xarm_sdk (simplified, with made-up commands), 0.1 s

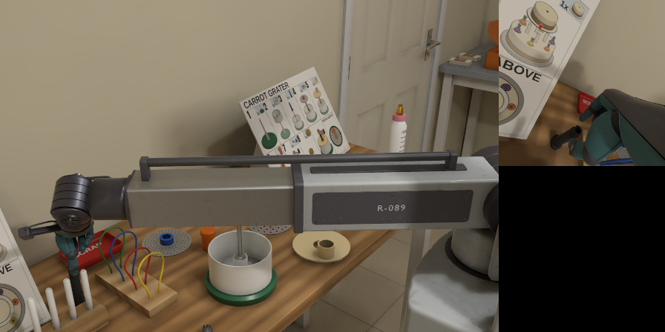R 734 423 982, 1 0 -100, 91 -42 1, 16, tips 15 24 122, 15 74 123, 6 36 87, -9 31 78, -18 32 70. Base. Camera -124 890 1635, 57 -69 -44, -78 -63 -2
arm.set_servo_cartesian([734.3, 423.4, 981.7, 179.7, -0.3, 64.9])
arm.set_gripper_position(147)
arm.move_thumb(15.5, 24.3, 122.1)
arm.move_index(15.1, 74.2, 123.2)
arm.move_middle(6.3, 36.4, 87.2)
arm.move_ring(-8.9, 31.5, 78.4)
arm.move_little(-18.2, 32.0, 70.4)
base.move(0.0, 0.0, 0.0)

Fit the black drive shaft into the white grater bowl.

arm.set_servo_cartesian([734.6, 423.2, 977.5, 179.7, -0.3, 64.9])
arm.set_gripper_position(93)
arm.move_thumb(15.5, 27.1, 122.1)
arm.move_index(15.1, 67.2, 123.1)
arm.move_middle(6.6, 36.0, 86.8)
arm.move_ring(-9.1, 31.6, 78.0)
arm.move_little(-17.8, 32.4, 71.0)
